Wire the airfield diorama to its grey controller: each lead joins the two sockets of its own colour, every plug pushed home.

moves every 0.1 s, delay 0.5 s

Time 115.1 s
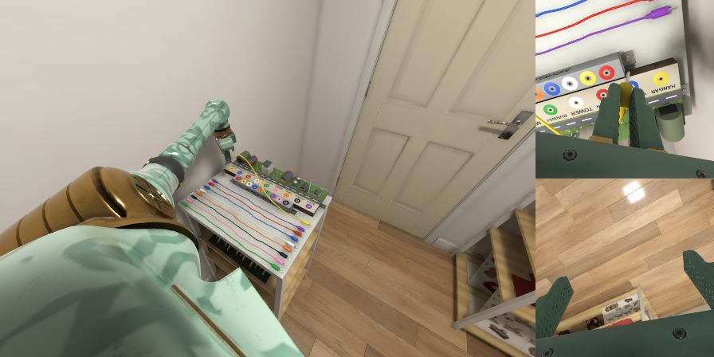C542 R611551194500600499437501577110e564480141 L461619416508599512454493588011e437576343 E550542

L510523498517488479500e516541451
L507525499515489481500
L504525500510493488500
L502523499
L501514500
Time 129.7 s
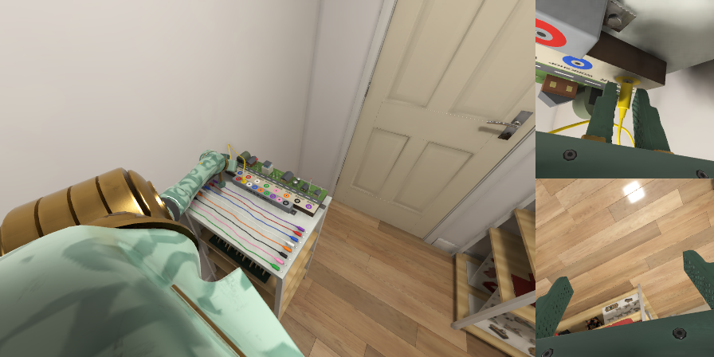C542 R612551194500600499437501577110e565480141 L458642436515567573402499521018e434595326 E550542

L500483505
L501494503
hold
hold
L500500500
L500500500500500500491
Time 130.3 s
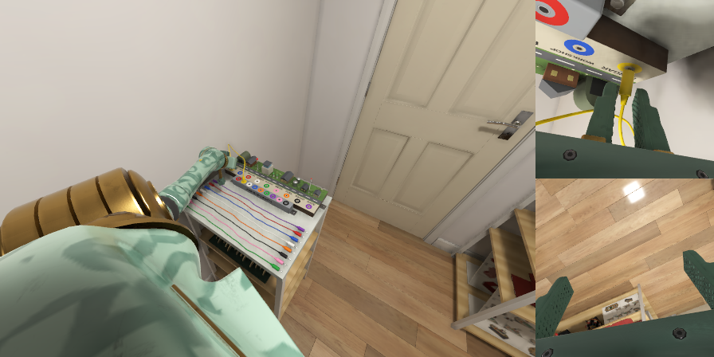C542 R612551194500600499437501577110e565480141 L458637437515567573402499521018e433594327 E550542

hold
hold
hold
hold
hold
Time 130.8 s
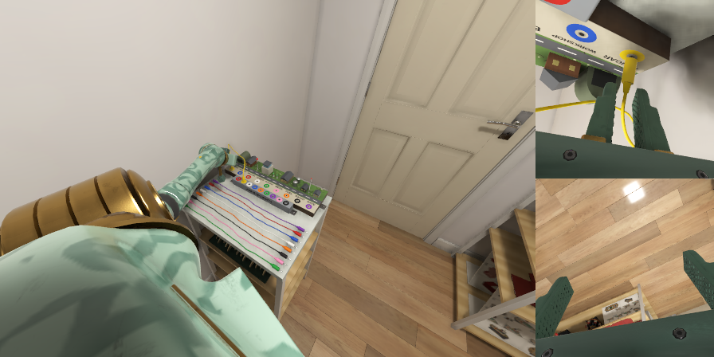C542 R612551194500600499437501577110e565480141 L458636438515567573402499521018e433593327 E550542

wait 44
L500501500
L500505500
L499510499
L499516498
L498519498
hold
L499511500
L500504500
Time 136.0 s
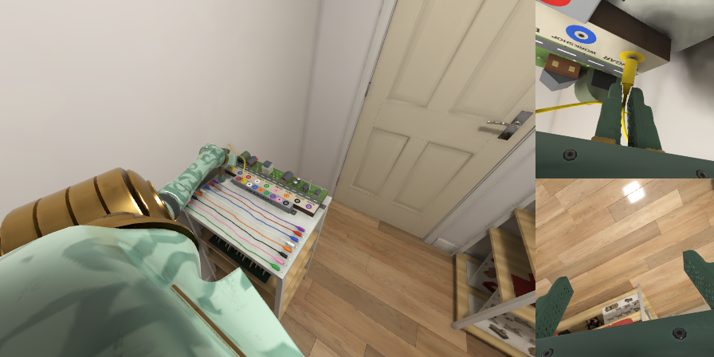C542 R612551194500600499437501577110e565480141 L458637438515566573402499521008e433593328 E550542

L500500500
hold
hold
hold
hold
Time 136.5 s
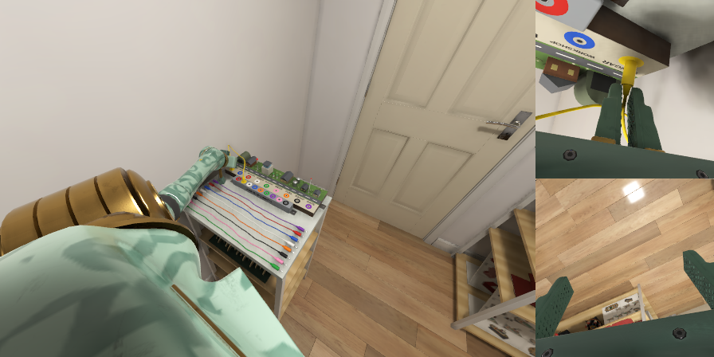C542 R612552194500600499437500577110e565480142 L458638438516565574402499521008e434593328 E550542

L500500500500500500510
hold
L500500500
hold
hold
hold
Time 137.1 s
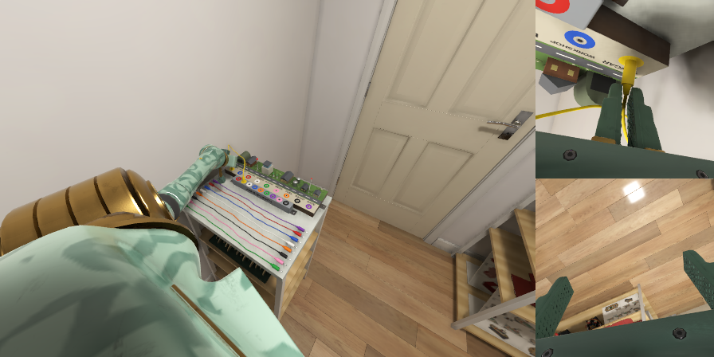C542 R612551194500600499437501577110e565480141 L458637438515567573402499521008e433593327 E550542

L497489489
L495478477
L492467464
L490463459500502501500
L491469466499508508500
L494480477498516516500e474485493
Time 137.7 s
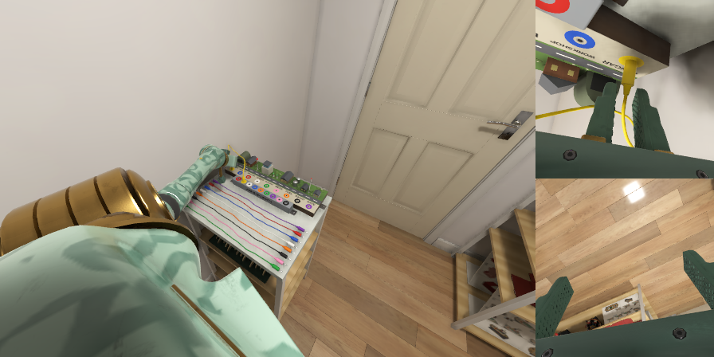C542 R612551194500600499437501577110e565480141 L458637437515567573402499521018e434593327 E550542

L495486484498520520500
L494488485498520522500
L493487485498519522500
L493489484497519523500
L493493484497518523500
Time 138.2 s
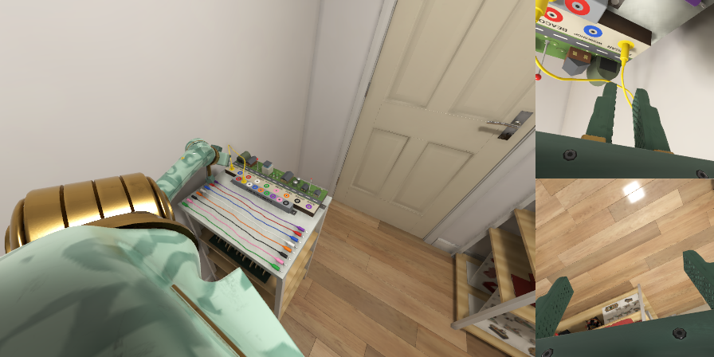C542 R612551194500600499437501577110e565480141 L454622421516568571404492528018e419594315 E550542

L493498484497517523500
L494507488497516524500
L496514493497516525500
L498517499496515525500
L500518502495514525500
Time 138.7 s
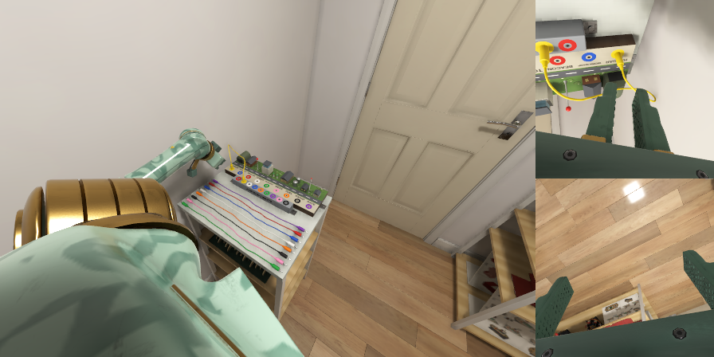C542 R612551194500600499437501577110e565480141 L451616413510576564430460559018e408582316 E550542

L501518503494513525500
L501518503493513525500
L500518504492512525500
L499517504491512525500e524498523
L498517504490512525500
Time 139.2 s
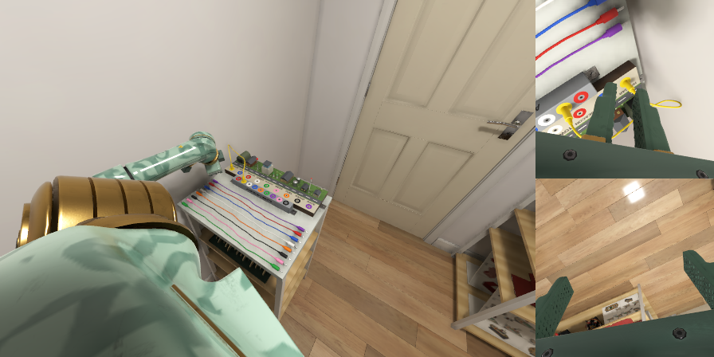C542 R612551194500600499437501577110e565480141 L449621409493580559472441576018e405574320 E550542

L499518504489512524500
L499518504489511524500
L499517505488511524500
L498517505487512524500
L497517505487512522500
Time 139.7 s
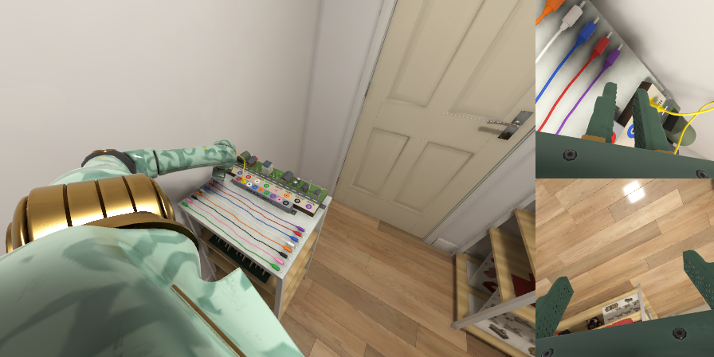C542 R612551194500600499437501577110e565480141 L449631411469579553516450585018e414566334 E550542

L496516504489510518500
L496514503492507513500
L498509502496504507500
hold
L499500500500500501500
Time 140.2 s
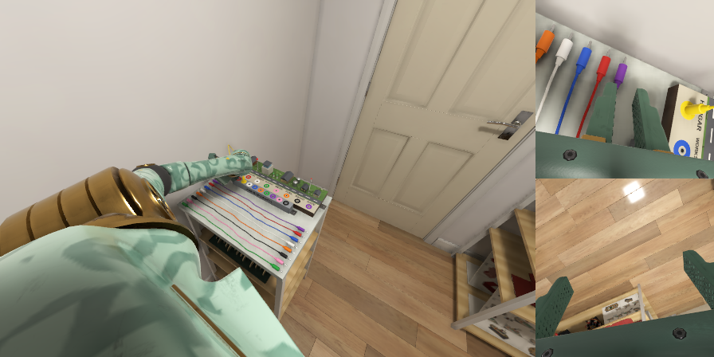C542 R612551194500600499437501577110e565480141 L448641413446571546550483585018e429578338 E550542

hold
L500500500500500500500
L500500500
L495502504
L489505509
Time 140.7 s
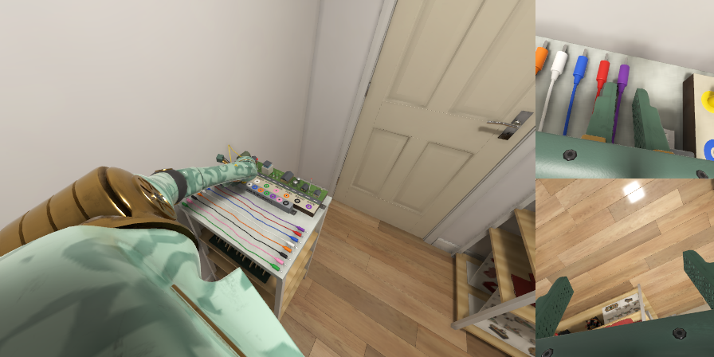C542 R612551194500600499437501577110e565480141 L447646415439566544558500581018e438583339 E550542

L487506510
L488507509
L491507506
L494507504
L497506501
L499504500
